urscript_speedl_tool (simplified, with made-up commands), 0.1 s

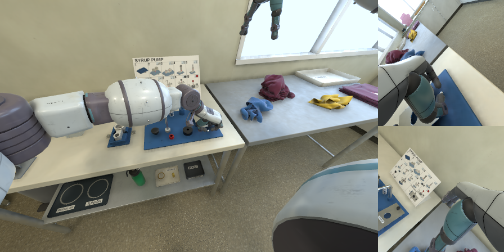R 279 68 631, 0 100 0, -54 0 84, 119, tips 21 -14 152, 30 130 154, 6 130 155. L 100 465 470, -3 97 23, -99 0 -13, 7, tips 24 -39 133, 26 -78 135, 9 -54 93. Base. Camera 479, 0 68 73, 100 0 0

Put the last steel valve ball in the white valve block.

right: speedl(in_tool([0.000, 0.000, 0.000, 0.00, 0.00, 0.00]), a=5)
right: rq_move(0)
right: set_thumb([0.000, 0.000, 0.000])
right: set_index([0.000, 0.000, 0.000])
right: set_middle([0.000, 0.000, 0.000])
left: speedl(in_tool([0.003, -0.001, 0.040, 0.00, 0.00, 0.00]), a=5)
left: rq_move(242)
left: set_thumb([0.000, 0.000, 0.000])
left: set_index([0.000, 0.000, 0.000])
left: set_middle([0.000, 0.000, 0.000])
set_base([0.000, 0.000, 0.00])
